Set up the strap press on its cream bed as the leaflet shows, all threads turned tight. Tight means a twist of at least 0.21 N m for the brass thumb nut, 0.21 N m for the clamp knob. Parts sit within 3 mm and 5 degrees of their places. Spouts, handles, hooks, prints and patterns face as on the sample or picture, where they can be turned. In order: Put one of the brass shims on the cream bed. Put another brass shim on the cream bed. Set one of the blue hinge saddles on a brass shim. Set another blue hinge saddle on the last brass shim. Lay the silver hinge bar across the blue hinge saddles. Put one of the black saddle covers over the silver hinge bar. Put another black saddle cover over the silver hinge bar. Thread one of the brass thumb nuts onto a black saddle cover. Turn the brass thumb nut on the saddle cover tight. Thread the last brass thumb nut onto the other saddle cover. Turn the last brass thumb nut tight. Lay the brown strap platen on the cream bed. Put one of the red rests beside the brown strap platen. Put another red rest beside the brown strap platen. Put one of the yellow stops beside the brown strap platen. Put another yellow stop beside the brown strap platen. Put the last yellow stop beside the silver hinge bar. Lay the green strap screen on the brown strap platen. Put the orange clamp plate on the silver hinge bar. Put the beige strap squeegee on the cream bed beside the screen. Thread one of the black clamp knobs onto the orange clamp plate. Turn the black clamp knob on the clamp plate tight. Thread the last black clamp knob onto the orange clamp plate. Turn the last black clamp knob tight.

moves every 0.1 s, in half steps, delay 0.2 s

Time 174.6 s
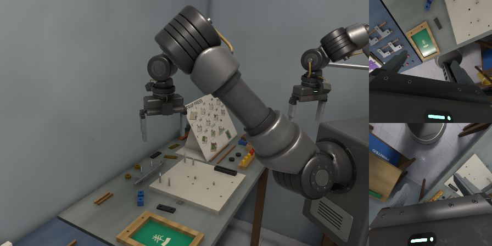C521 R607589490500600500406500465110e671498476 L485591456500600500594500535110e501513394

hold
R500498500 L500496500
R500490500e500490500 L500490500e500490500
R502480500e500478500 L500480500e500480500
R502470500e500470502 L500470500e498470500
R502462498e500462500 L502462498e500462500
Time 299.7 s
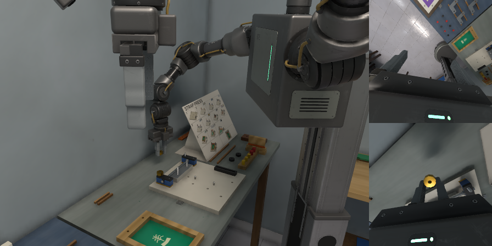C521 R476656558499600500571500570026e504547592 L486532343500600500498500600110e549453338

R592486517500424500500e540478539
R583494516500438500500
R565504511500454500500e538504527
R543512507500472498500e530516517
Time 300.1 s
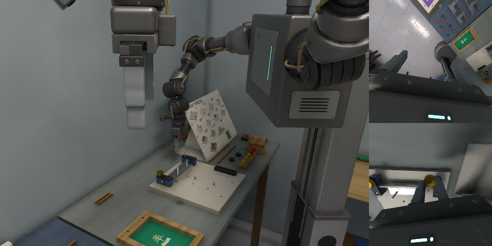C521 R497653561500600500520500598026e514541602 L486532343500600500498500600110e549453338

R522516504500484498500e517518507
R508510503
hold
hold
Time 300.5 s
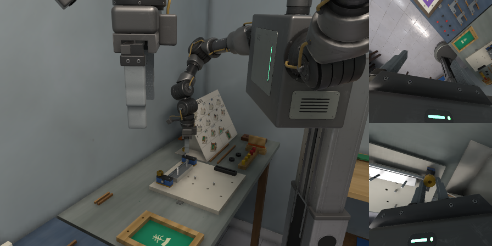C521 R505655563500600500500500600026e520543606 L486532343500600500498500600110e549453338

hold
R500500498
R500504500
R500508500
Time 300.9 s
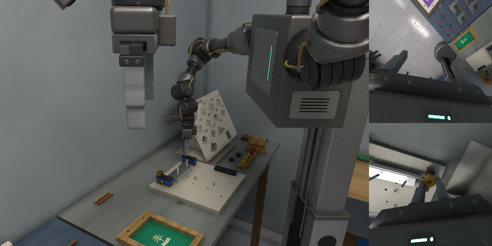C521 R505655563500600500500500600026e520543606 L486532343500600500498500600110e549453338

R500508500
R500508500
R500506500
R500506500
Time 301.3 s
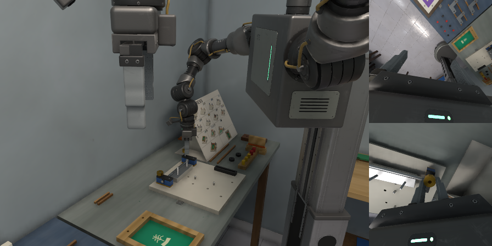C521 R505657563501600500500500600026e520544606 L486532343500600500498500600110e549453338

R500506500
R500506500
R500508500
R500510500
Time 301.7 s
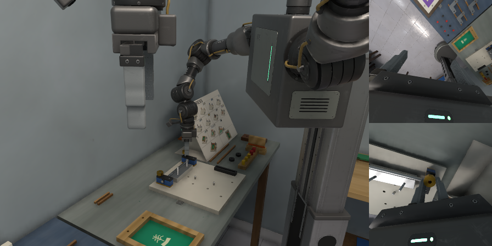C521 R504658563500600500500500600026e520545605 L486532343500600500498500600110e549453338

R500508500
R500504500500500502500
R500500500500500500500
hold
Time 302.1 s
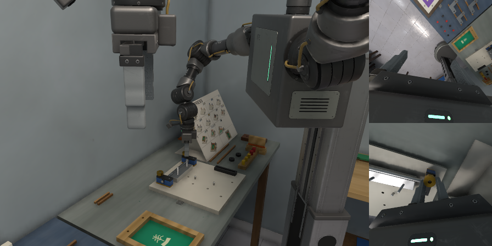C521 R505660563500600500500500600026e520546605 L486532343500600500498500600110e549453338

hold
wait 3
R500500498500534500500
R499500496500572500500
R499500494500594500500
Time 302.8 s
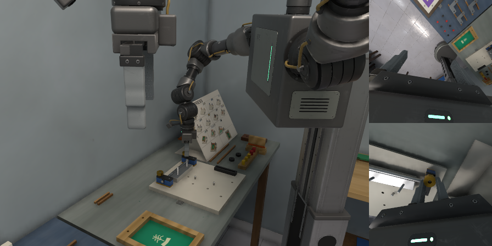C521 R505660563500600500500500600026e520546605 L486532343500600500498500600110e549453338

R497500493500602502500
R497500495500596500500e502504500
R497500495500582500513
R498500498500550500500
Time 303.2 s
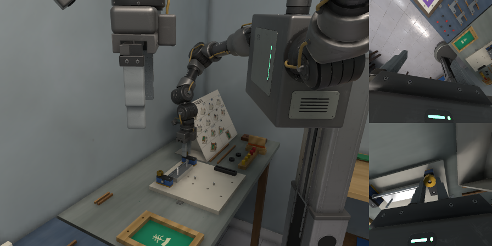C521 R504660562500600500561500579026e521549605 L486532343500600500498500600110e549453338

hold
R500500500500502500500
R500500500500494500500
R500500500500464500500
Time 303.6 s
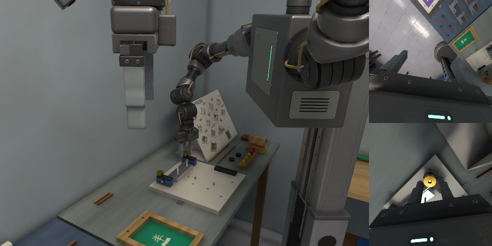C521 R504660561500600500587500550039e521549605 L486532343500600500498500600110e549453338

R500498502500430500500
R500498502500406500500
R498498502500392500500e488486498
R498500502500388500500
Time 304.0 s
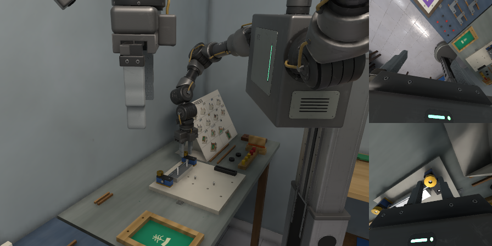C521 R504660562500600500571500571039e521549605 L486532343500600500498500600110e549453338

R498500502500388500500
R500498502500388500500e490490496
R500498502498388500500
R500498502498386500500e502500500
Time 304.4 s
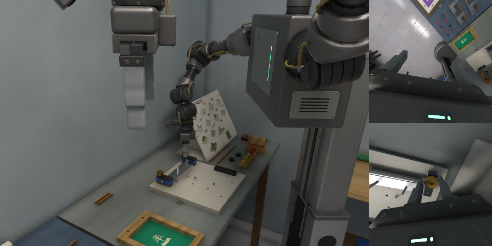C521 R503660562500600500495500600039e519547604 L486532343500600500498500600110e549453338

R499498504500388500500
R499498504500398500500
R498500502500416500500
R498500500500450500500
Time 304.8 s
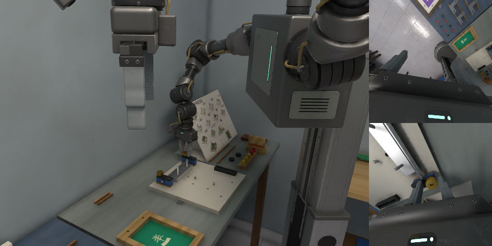C521 R503659563500600500422500562039e518546604 L486532343500600500498500600110e549453338

R500500500500482500500
hold
hold
hold
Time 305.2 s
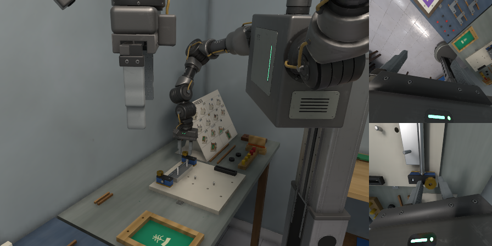C521 R503659563500600500403500526039e517545604 L486532343500600500498500600110e549453338

hold
R500500500500500500461
hold
hold
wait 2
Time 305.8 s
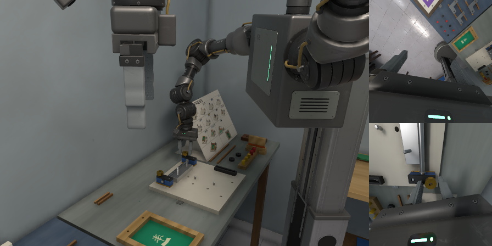C521 R503659563500600500403500526032e517545604 L486532343500600500498500600110e549453338

hold
R500500500500520500500
R500500500500556500500
R500500500500584500500
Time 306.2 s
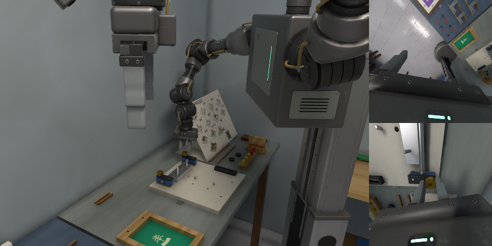C521 R503659563500600500404500528026e517545604 L486532343500600500498500600110e549453338

R500500500500602500500
R500500498500612500500
R500500498500616500500
R500500498500616500500
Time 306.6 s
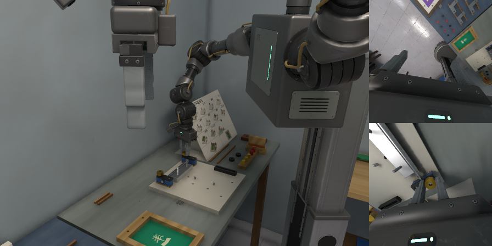C521 R503659563500600500441500581026e520547605 L486532343500600500498500600110e549453338

R500500498500616500500e508506503
R500500498500616500500
R500500498500614500500
R500500498500610500500
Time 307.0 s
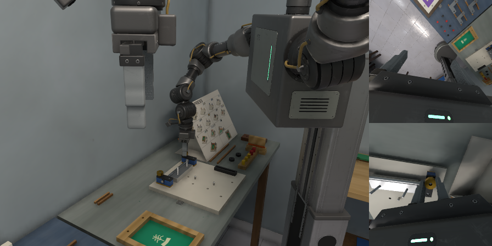C521 R503659563500600500525500597026e522549606 L486532343500600500498500600110e549453338

R500500498500596500500e504504501
R500500498500570500513
R500500498500532500500
hold
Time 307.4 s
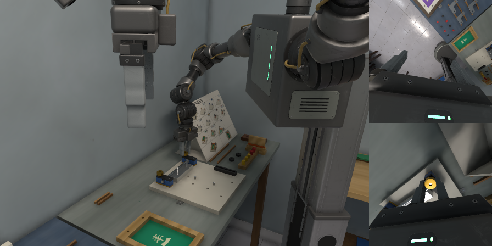C521 R503659563500600500585500553026e524550606 L486531343500600500498500600110e549453338

hold
hold
hold
R500500500500482500500
R500500500500448500500
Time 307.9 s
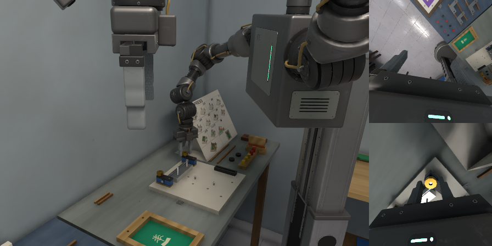C521 R503659563500600500589500546039e524551606 L486532343500600500498500600110e549453338

R500498500500416500500
R500498500500398500500
R500500500500390500500e487490496
R502500500500388500500
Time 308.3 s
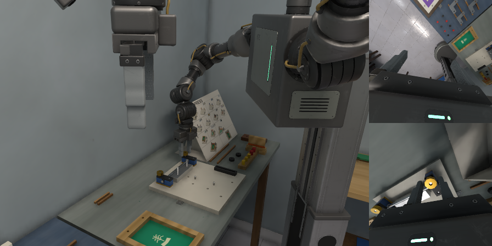C521 R503659563500600500567500574039e524550606 L486532343500600500498500600110e549453338

R500500500500386500500
R500500500500386500500
R500500500500386500500e488488496
R502500500500386500500
